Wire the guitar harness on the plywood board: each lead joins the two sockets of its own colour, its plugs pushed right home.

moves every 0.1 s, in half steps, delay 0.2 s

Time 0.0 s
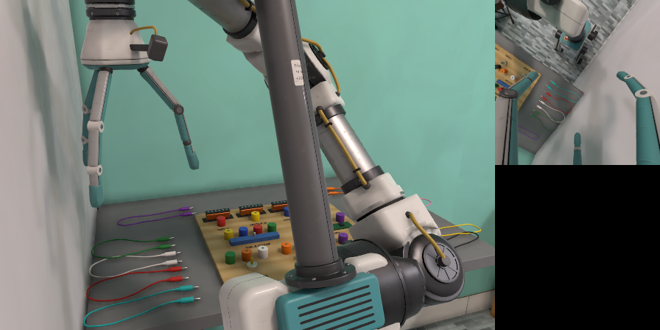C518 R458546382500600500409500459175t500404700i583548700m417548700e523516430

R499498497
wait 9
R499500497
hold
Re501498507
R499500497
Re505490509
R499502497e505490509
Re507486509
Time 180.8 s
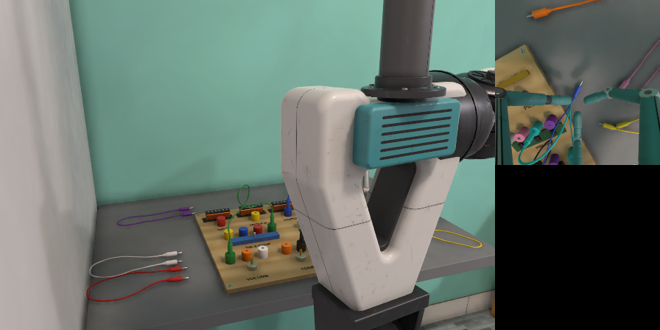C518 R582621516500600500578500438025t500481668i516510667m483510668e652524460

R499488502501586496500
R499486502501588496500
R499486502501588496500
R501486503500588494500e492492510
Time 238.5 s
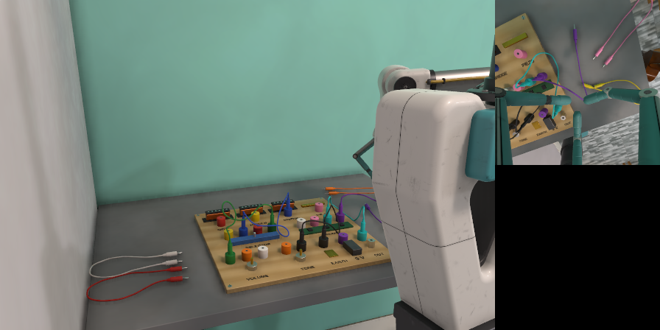C518 R590600493500600500582500442025t500481667i516509668m484509668e673519454

R501498535502572501500
R500500537502576501500
R500498537500578500500e485494509
R500500537500578500500
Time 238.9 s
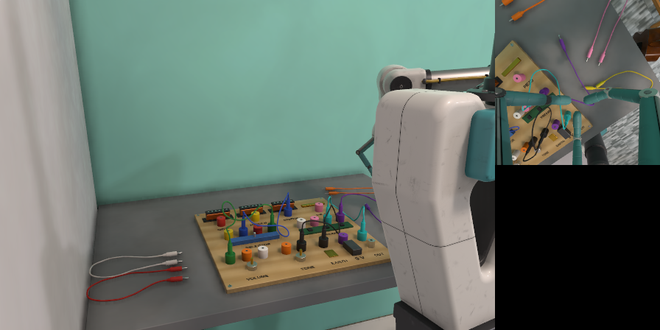C518 R591600498500600500556500417025t500481667i516509668m484509668e672519455

R500498539500578500500
R500498537501578498500
R500498539501578498500
R500500537503578499500
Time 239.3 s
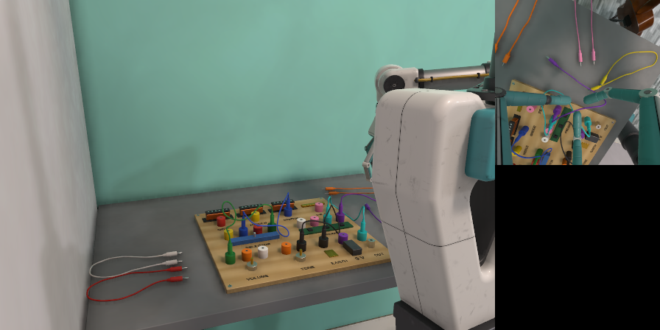C518 R591601505500600500514500401025t500481667i516509668m484509668e669518457

R502500538502580501500e486498507
R502500538502580501500e485494509
R500500539500578500500
R500502537500578500500
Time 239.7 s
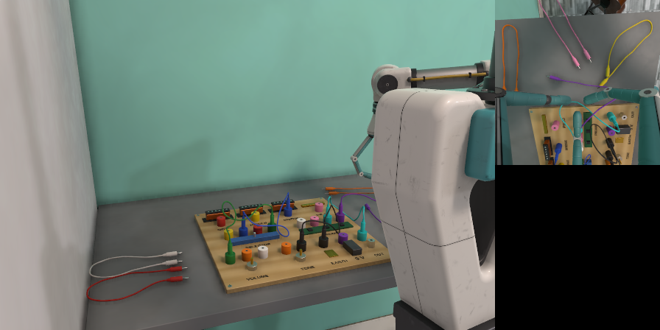C518 R591601512500600500468500405025t500481667i516509668m484509668e666518459

R500502537502578501500
R500502537502578501500
R500502537502578501500e479500515
R500504539500578500500e479498515
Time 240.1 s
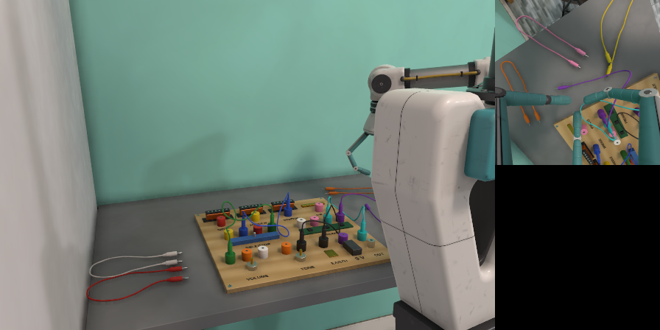C518 R592602519500600500429500429025t500481667i516509668m484509668e663517461

R500508539501578498500e477498514
R500512537501578498500e477502514
R501522535501578498500e474506516
R501534535502574501500e477512514
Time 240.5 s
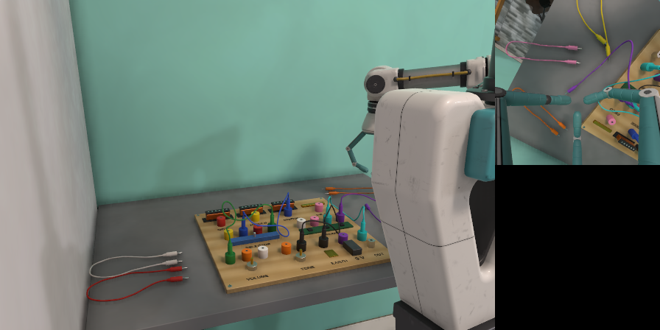C518 R592603526500600500405500468025t500481667i516509668m484509668e660517464

R500556528502558501500e480522513
R500572517502538501500e479528515
R500570506502520501500
R499554502
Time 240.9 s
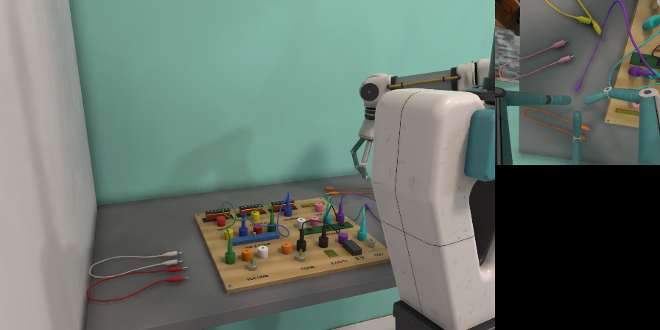C518 R592610532500600500400500508025t500481667i516509668m484509668e655518466

R501528498
hold
R499500497
hold
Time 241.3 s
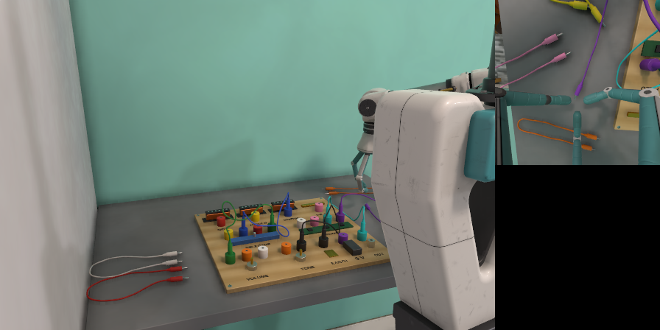C518 R592619532500600500401500514025t500481667i516509668m484509668e654522467

hold
R498508495500494500500
R497522490500488500500
R495542485500482500500
R495556485500480500500
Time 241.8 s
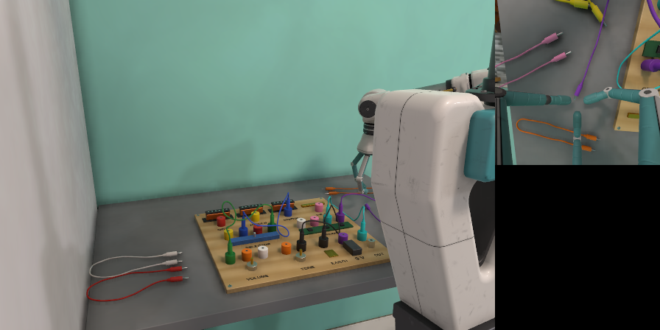C518 R592620532500600500401500513025t500481667i516509668m484509668e654522467

R496556488500484500500
R497552492
R500536496e489512506
R500524496
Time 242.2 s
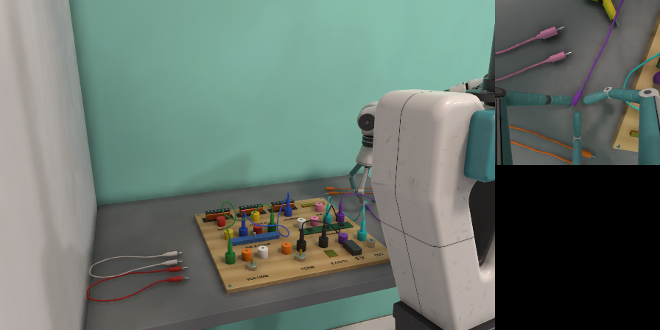C518 R591628530500600500400500503025t500481667i516509668m484509668e653526468

R499510497
hold
R499500497t500500501
hold
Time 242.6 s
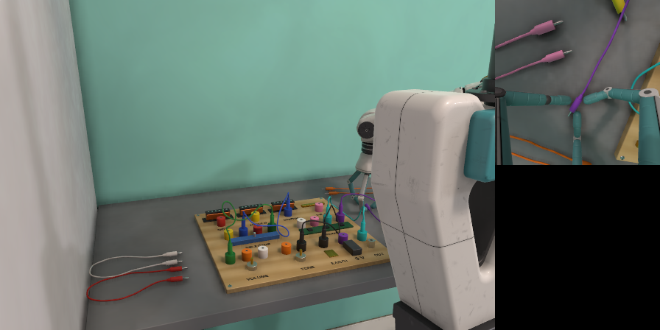C518 R591634530500600500400500501025t500481667i516509668m484509668e652527468

hold
Rt500504501i495498500m505498500
hold
Rt500504501i495497500m505498500
Rt500504501i496497500m504497500
Rt500500501i496497500m504497500
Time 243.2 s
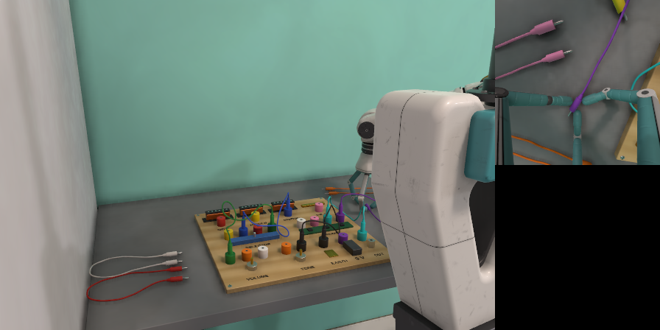C518 R592634530500600500400500501020t500484667i514508668m486508668e652527468

Rt500499500i500500499m504497499
Ri501500499m505497499
Rm505497499
Rt500503499i496497498m503498498
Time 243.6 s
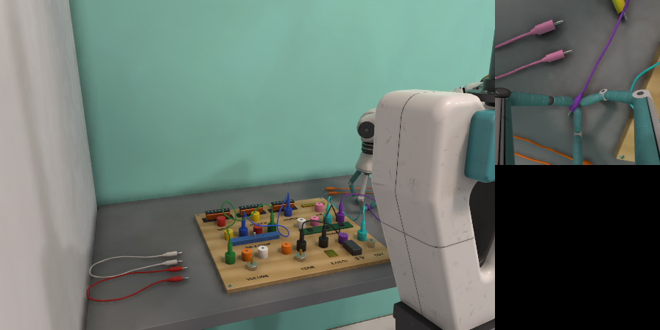C518 R591633530500600500400500501012t500485668i510506668m490506668e652527469

Rt500509495i489493493m508494493
Rt500515491i483490489m514490489
Rt500516490i485491490m515489488
Rt500515492i487490492m514489491
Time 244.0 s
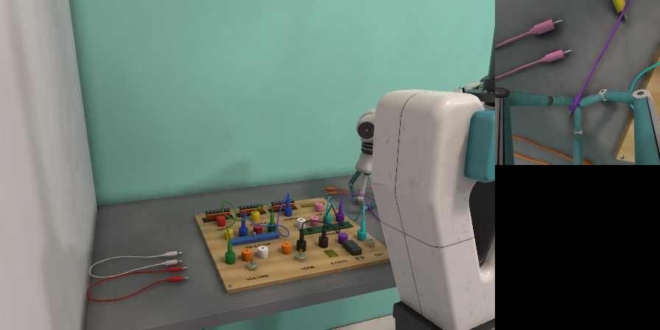C518 R591634530500600500400500501007t500485666i507505666m495505666e652527469

hold
hold
Ri487489491m514489490
hold
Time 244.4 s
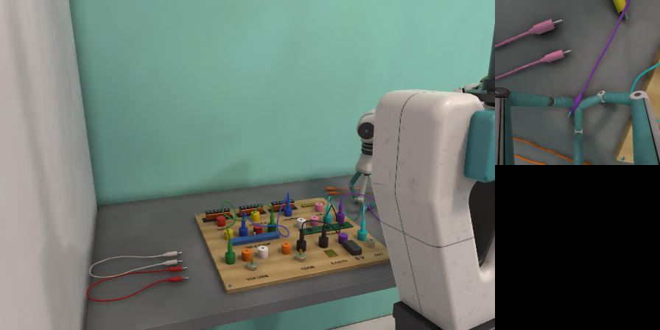C518 R591634530500600500400500501004t500487665i505505665m496505666e652527468

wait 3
R499486497
R499470497
R499442497
R499416497i488489490m513488489
R500386496
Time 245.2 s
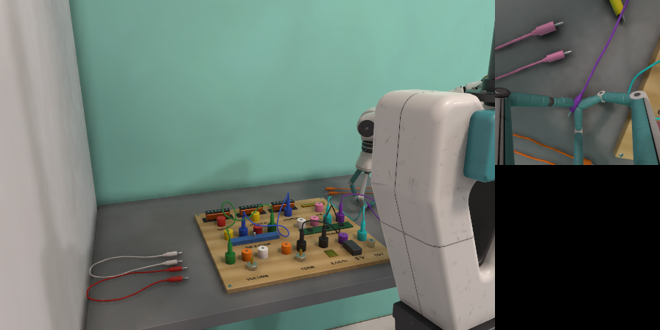C518 R591631530500600500400500501004t500487665i505505666m496505666e652527468

R495366491498504499500e509456493
R483370472489516500500e502450494
R471390454480530501500
R458420433473542502500
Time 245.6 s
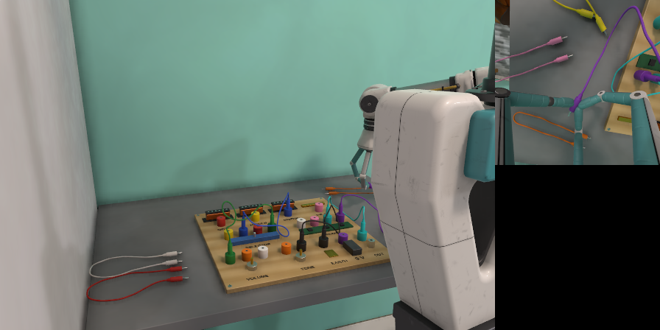C518 R591613530500600500400500502004t500487665i505505665m496504666e655522466

R453446425470550505500
R450464420469552507500
R449472417468554511500i488488490
R447480416469554513500
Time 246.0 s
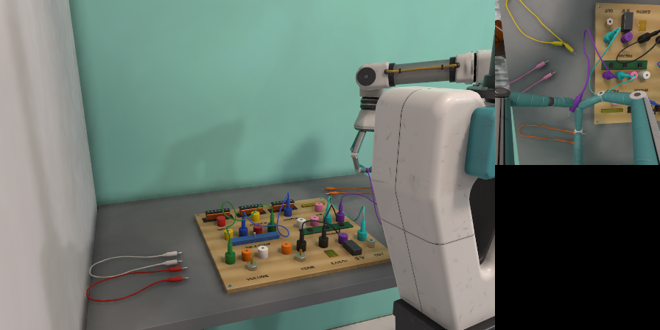C518 R584600519496599486404499527004t500487665i505505665m496504666e654515466

R447486416470556516500e524504488
R447490416471554518500e535510482
R447492416472554521500e544512472
R447494416473554524500e555522466
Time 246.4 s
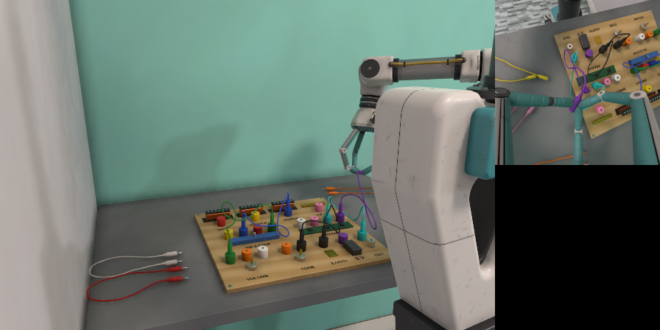C518 R574597504481594473417500556004t500487665i505505665m496504666e657516465

R447496416477556525500e561520460
R447500416478556528500
R447504416482556529500
R447508416484554530500
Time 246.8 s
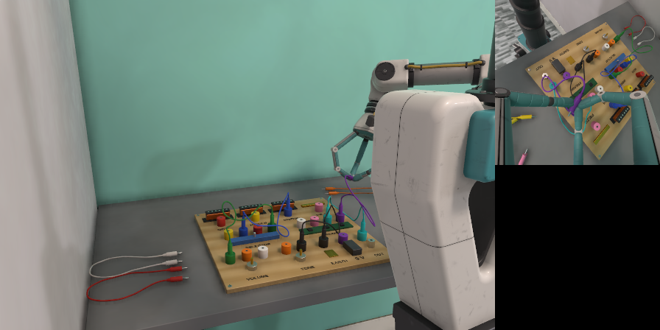C518 R564596490459586469439500579004t500487665i505505665m496504666e665518460

R449516419485554531500
R453536425488550530500
R460560434491542527500i489487490m512487490
R473582455494528519500
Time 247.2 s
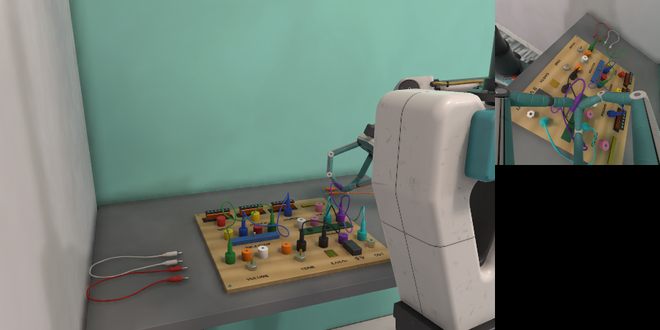C518 R553597478437575478467500594004t500487665i505505665m496504666e676523451

R486594475
R495584491e488516513
R497562497t500515492i485490490m515490489
R499532497
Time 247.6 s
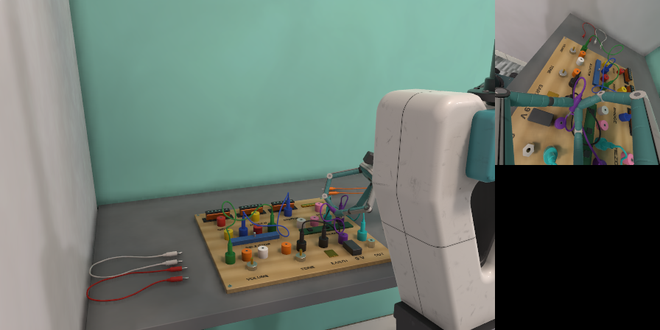C518 R549610471427567487482501598004t500487665i505504665m496504666e680529447

hold
hold
hold
R497498497
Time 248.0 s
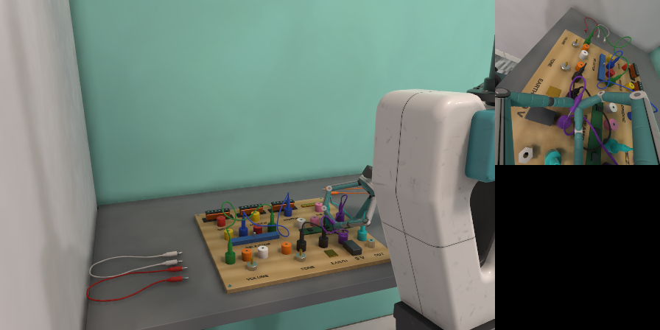C518 R549617471427567487482500598004t500487665i505505666m496505666e679530449

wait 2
R500500496501500498500
R501502492502500494500
R504506489503500493500
R504510489503500493500
R504514495502500494500
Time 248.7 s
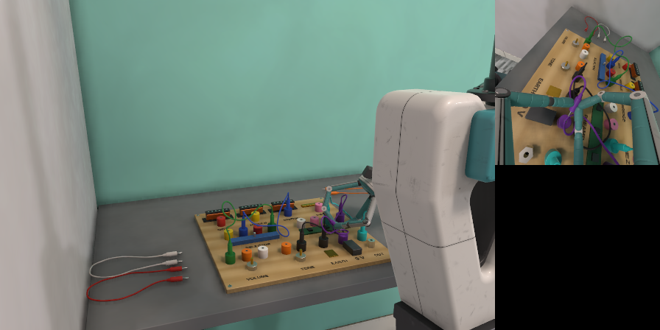C518 R549617471428568487482500598004t500487665i505505666m496505666e679530449

R500512500500500496500
R497508507
R495502513
R496498516
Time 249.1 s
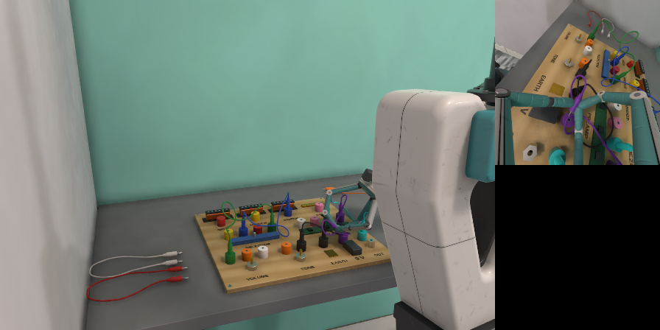C518 R550619471430570488482500598004t500487665i505505666m496505666e678530449

R496498516
R493498517
R493500517
R493500517
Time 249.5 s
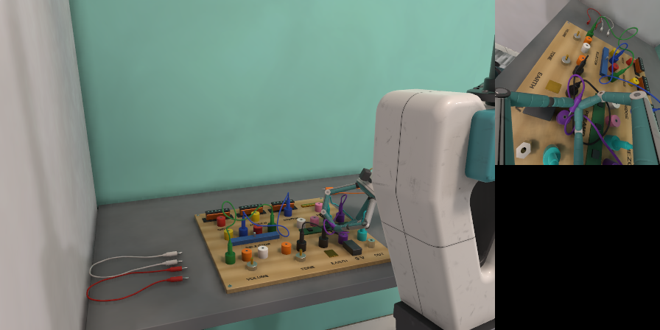C518 R549620473431571487482500598004t500487665i505505666m496505666e677530451

R496494511
R499484504
R499478491502500501500
R500480478500500504500
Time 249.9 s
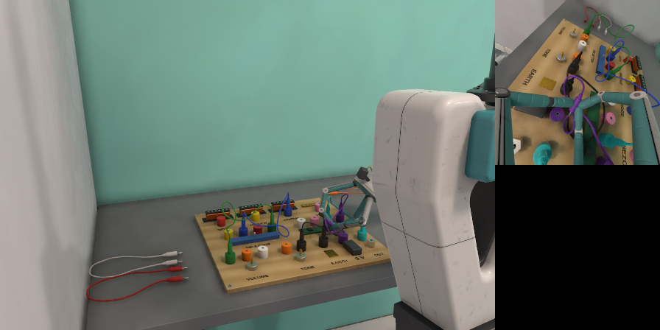C518 R549620476430571487482500598004t500487665i505505666m496505666e675530452

R498484473500500506500
R499492471500500506500
R499496476500500506500
R499498480
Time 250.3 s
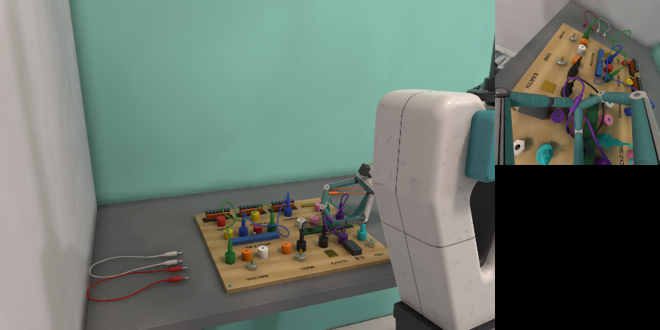C518 R549617475429569487482500598004t500487665i505505666m496505666e677530450

R499498487499500504500
R497498490
hold
hold
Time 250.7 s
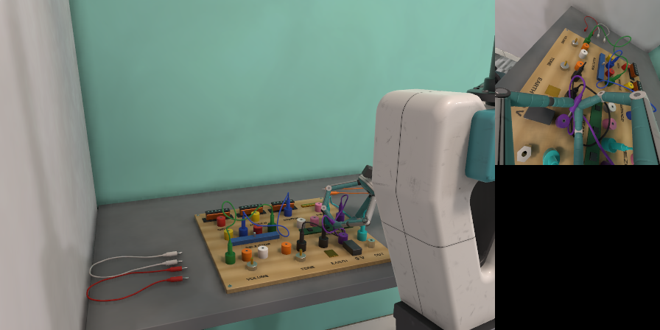C518 R549617472427567487482500598004t500487665i505505666m496505666e679530449

R501506496
R503512497501500498500
R505516498
R505512498
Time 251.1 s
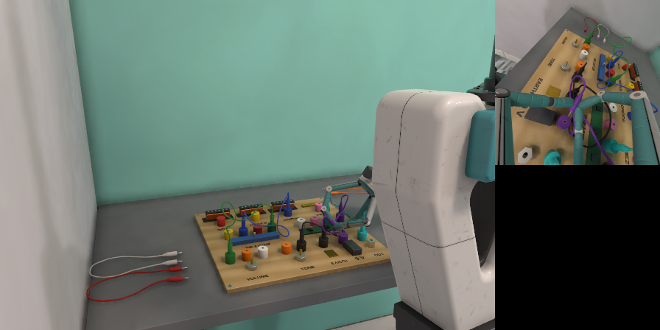C518 R549617471427567487482500598004t500487665i505505666m496505666e679530449

R507510499
R507508499
R507506499
R507508499
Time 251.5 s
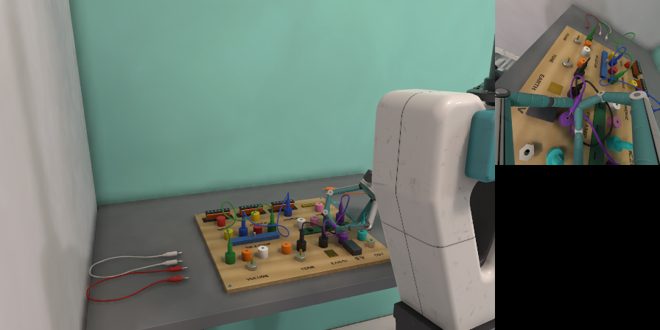C518 R550620472427567487482500598004t500487665i505505666m496505666e679531448

R505504498
R507500499501500498500
R510498497500500496500
R510498497500500494500
